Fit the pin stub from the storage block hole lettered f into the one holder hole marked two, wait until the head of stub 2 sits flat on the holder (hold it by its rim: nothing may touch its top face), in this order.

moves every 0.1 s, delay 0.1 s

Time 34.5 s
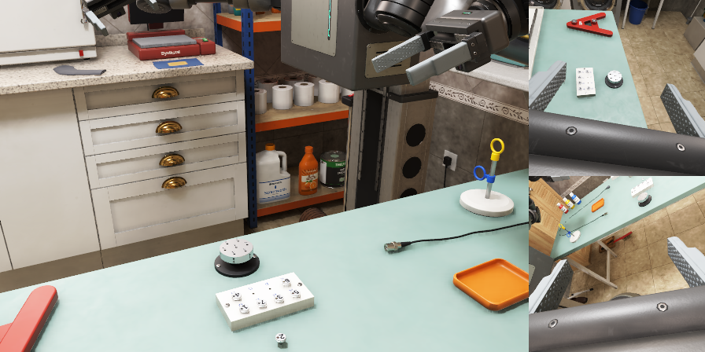C525 R433529517557537427419537455110e426522622 L544535409410540484487509599110e649546442

hold
L498503497
L495509493501499498489
L491517487502497497500
L487525481503496495480
L484531475503495494500
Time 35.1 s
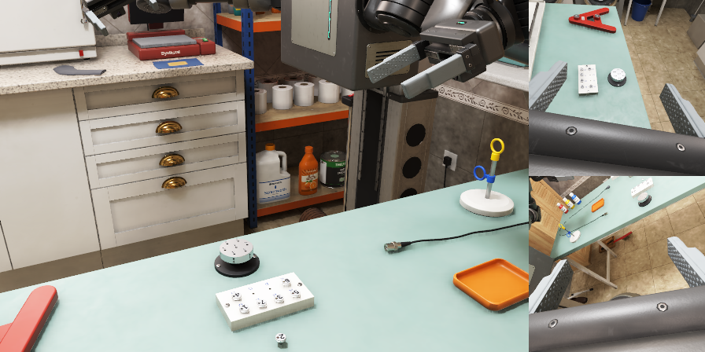C525 R433529517557537427419537455110e426522622 L541539406411543483484507599100e648546440

L481536471503494493486
L480539469504493493500e482496476
L480540468504493493491
L480539468504494493500
L480539469503494492490
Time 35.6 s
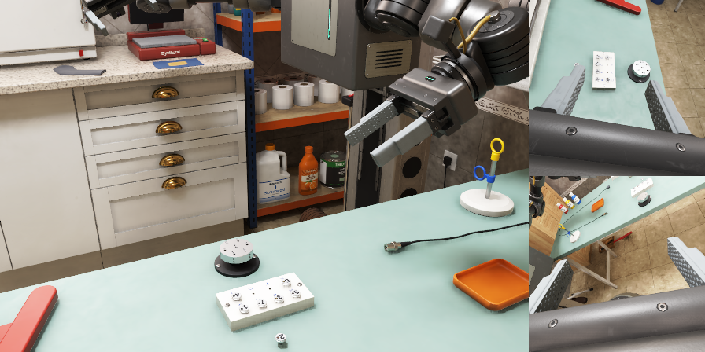C525 R433529517557537427419537455110e426522622 L532557391419554478476503597070e641543430

L480540469503493492500
L480539469504493492491e475490474
L480539469504493493500
L480539468504494493490
L482537471503494493500
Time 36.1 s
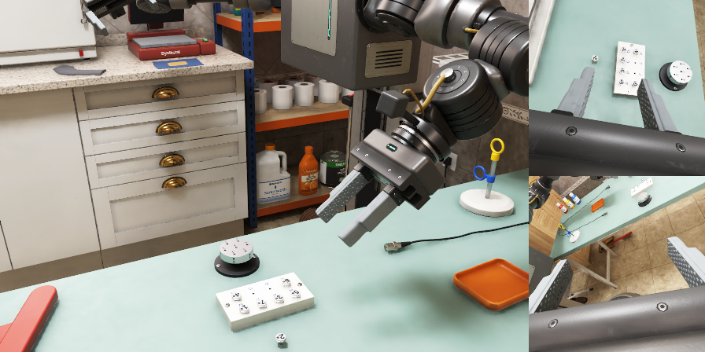C525 R433529517557537427418537455110e426522622 L521577376429566474466500594044e629537417

L483532473503494494500
L487525479502496496500
L490518485
L494511491
hold
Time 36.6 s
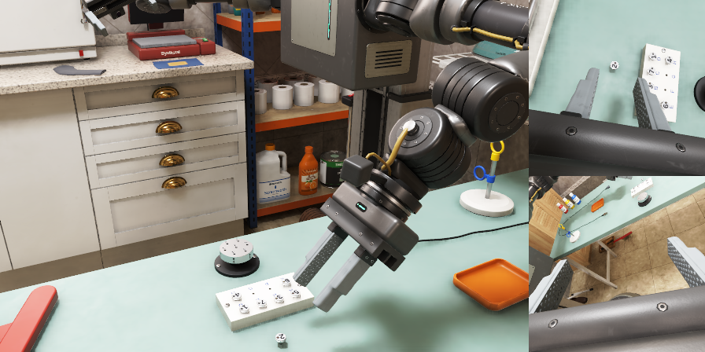C525 R433529517557537427419537455110e426522622 L514591365436572473461500592041e616529408

hold
hold
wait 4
L493504498500500500488
L487509495500500500477
L481514492
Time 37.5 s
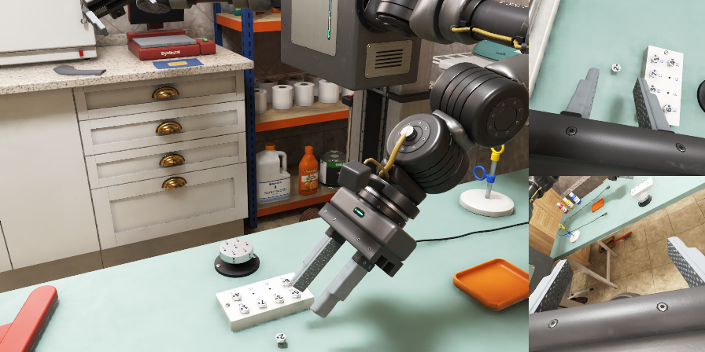C525 R434529517557537427419537455110e426522622 L513592364436572472460500592041e614528407

L480516492
L484514494
L491511497
L496509498
L498509499
